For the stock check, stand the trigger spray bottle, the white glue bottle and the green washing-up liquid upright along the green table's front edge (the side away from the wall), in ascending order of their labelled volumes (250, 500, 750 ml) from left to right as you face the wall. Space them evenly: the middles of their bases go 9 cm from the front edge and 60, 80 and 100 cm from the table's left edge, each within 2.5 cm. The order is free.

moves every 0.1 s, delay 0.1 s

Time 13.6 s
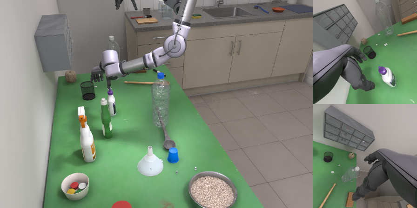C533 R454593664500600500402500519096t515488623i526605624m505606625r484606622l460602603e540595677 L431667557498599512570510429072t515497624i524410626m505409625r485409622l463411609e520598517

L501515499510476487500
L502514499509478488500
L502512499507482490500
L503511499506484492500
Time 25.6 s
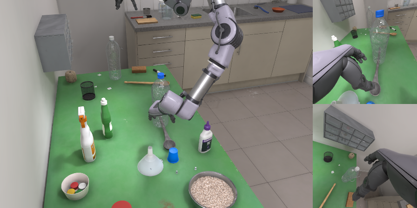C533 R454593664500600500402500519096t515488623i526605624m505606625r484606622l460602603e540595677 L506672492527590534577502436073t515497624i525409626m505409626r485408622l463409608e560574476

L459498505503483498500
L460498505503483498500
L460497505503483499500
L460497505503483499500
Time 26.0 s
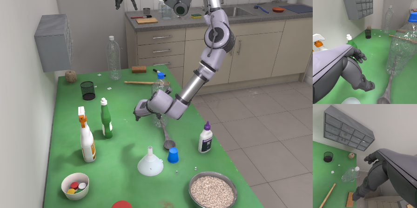C533 R454593664500600500402500519096t515488623i526605624m505606625r484606622l460602603e540595677 L489671494520588544590502456073t515497624i525409626m505409626r485408622l463412609e555579479

L459498506503483499500
L460498505503483499500
L460497505503483500500
L461497505503483500500
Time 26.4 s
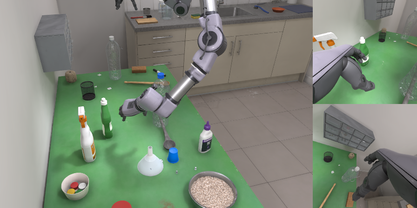C533 R454593664500600500402500519096t515488623i526605624m505606625r484606622l460602603e540595677 L471670497509585551598501480073t515497624i525409626m505409626r485408622l463412609e549583482

L460498506503483500500
L460498507504483499500
L461498508504484499500
L463497508504484500500
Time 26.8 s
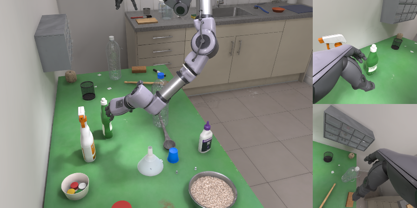C533 R454593664500600500402500519096t515488623i526605624m505606625r484606622l460602603e540595677 L455669499497582557600501503073t515497624i525409626m505409626r485408622l463412609e543587488

L465497508503485501500
L472498507503488500500
L481499505502492500500
L489499502501495500500
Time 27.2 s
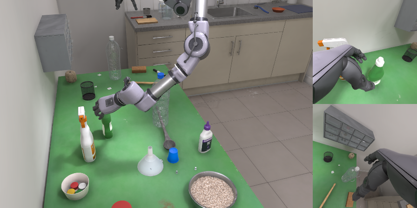C533 R454593664500600500402500519096t515488623i526605624m505606625r484606622l460602603e540595677 L441668503487579559598500522073t515497624i525409626m505409626r485408622l463412609e538590492

L496500501
L499500500
hold
hold
L499504503t500496500i500502500m500503500r500503500l500501500
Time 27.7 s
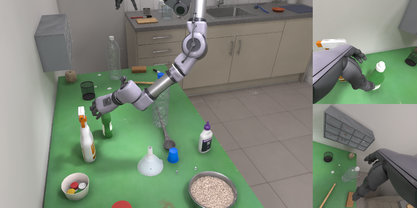C533 R454593664500600500402500519096t515488623i526605624m505606625r484606622l460602603e540595677 L439668503485579559597500525073t515497624i525409626m505409626r485408622l463412609e537591493

L498509506i500503500m500504500r500505500
L496516512t500496500i500503500
L495521516i500503500
L495525519t500494500i500501500m500501500
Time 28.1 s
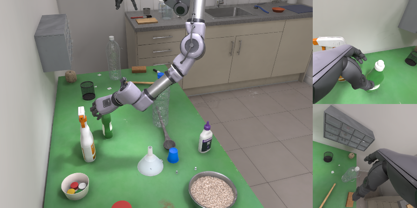C533 R454593664500600500402500519096t515488623i526605624m505606625r484606622l460602603e540595677 L438672506485579559597500525066t515494624i524412626m505413626r486413622l464417611e534594499

L495525520t500499500l499496499
L496522518t500499500
L496517514t500502500i500501500
L498511508t500502500l499497499
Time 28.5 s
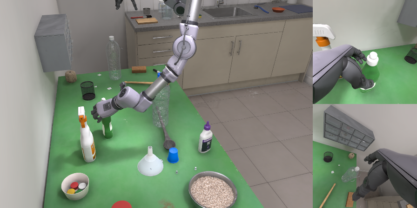C533 R454593664500600500402500519096t515488623i526605624m505606625r484606622l460602603e540595677 L436682514485579560597500525063t515491624i524413626m505413626r486413622l464414610e527597508

L499507505
L500503502
hold
hold
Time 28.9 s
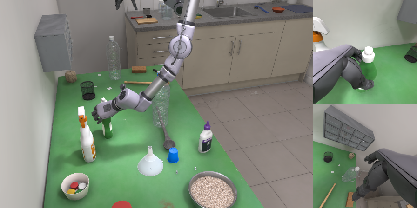C533 R454593664500600500402500519096t515488623i526605624m505606625r484606622l460602603e540595677 L436684516485579559597500525064t515493624i524413626m505413626r486413622l464413610e525597510

Lt500496500i500502500m500504500r500503500l500502500
Lt500495500i500503500m500505500r500505500l501503500
Lt500495500i500504500m500505500l500502499
Lt500495500i500504500m500505500r500505500
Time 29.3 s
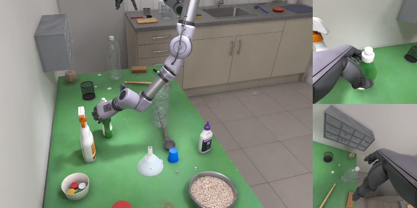C533 R454593664500600500402500519096t515488623i526605624m505606625r484606622l460602603e540595677 L436684516485579559597500525056t515488624i524416626m505418626r486417622l465418611e525597510

Lt500496500i500504500m500505500r500505500
Lt500496500i500504500m500506500r500505500l500502499
Lt500496500i500505500m500506500r500505500l501505500
Lt500496500i500505500m500506500r500505500l501506500
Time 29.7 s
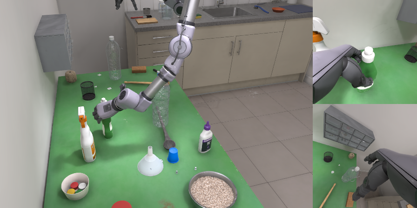C533 R454593664500600500402500519096t515488623i526605624m505606625r484606622l460602603e540595677 L436684516485579559597500525046t515484624i523421626m505424626r487423622l465419609e525597510

Lt500496500i499506499m500500499r500505500l501506500
Lt500501500i499506500r500505500l501505500
Li499505500r500501500l501506500
Lt500495500i500502500m500502500r500501500l501505500
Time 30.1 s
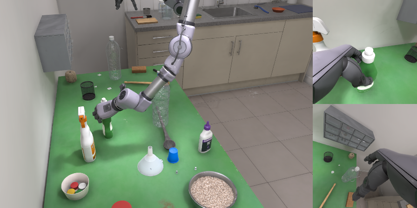C533 R454593664500600500402500519096t515488623i526605624m505606625r484606622l460602603e540595677 L436684516485579559597500525044t515484624i523428626m505424625r487427622l466427609e525597510

Lt501480496i500506498m500505499r500502499
Lt503469492i499512497m500508498r500504499
L500498500t503467490i499516496m500509498r500505499
L500494500t503467490i499518495m500511497l500501500
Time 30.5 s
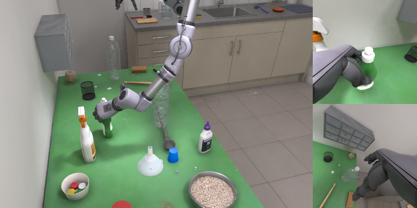C533 R454593664500600500402500519096t515488623i526605624m505606625r484606622l460602603e540595677 L436684516485579559597500525039t515480624i523427625m505425625r487427622l467430609e526597509

L499487500t502476494i499514497m500509498r500504499l500502500
L498479499t502474493r500505499
L498477499t503471492i499515497m500510498
L500479499t504467490i499517496
